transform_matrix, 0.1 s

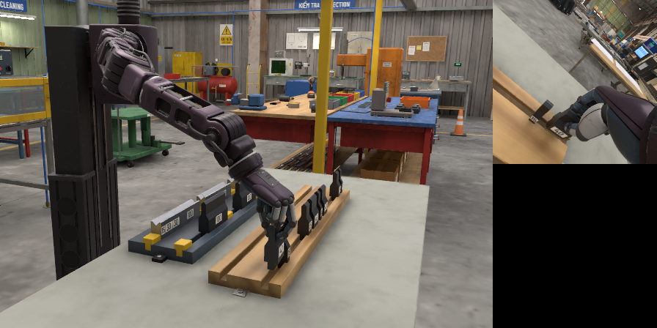R 515 -577 101, 0 0 -100, 96 -28 0, 7, tips 13 29 104, 21 48 105, 6 49 105, -8 35 48, -18 34 44. Base. Camera 542 -1367 404, -10 97 -22, 99 11 2
matrix: 0.283 0.959 0.003 0.515 0.959 -0.283 0.004 -0.577 0.005 0.002 -1.000 0.101; gripper: 0.007; thumb: 0.013 0.029 0.104; index: 0.021 0.048 0.105; middle: 0.006 0.049 0.105; ring: -0.008 0.035 0.048; little: -0.018 0.034 0.044
base: 0.000 0.000 0.000

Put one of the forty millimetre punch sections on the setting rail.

matrix: 0.282 0.959 0.004 0.514 0.959 -0.282 0.003 -0.576 0.005 0.003 -1.000 0.104; gripper: 0.000; thumb: 0.015 0.045 0.098; index: 0.018 0.040 0.102; middle: 0.005 0.042 0.101; ring: -0.008 0.035 0.047
